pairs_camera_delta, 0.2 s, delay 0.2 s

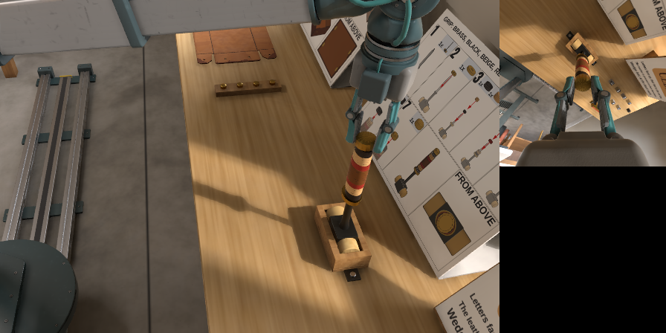R 167 -44 681, -2 70 71, 86 37 -35, 28. Camera 703, 2 -70 -71

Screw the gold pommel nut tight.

position x=+0 y=+0 z=+0 rotation rx=+0.1 ry=-1.9 rz=-1.9 grip=-9
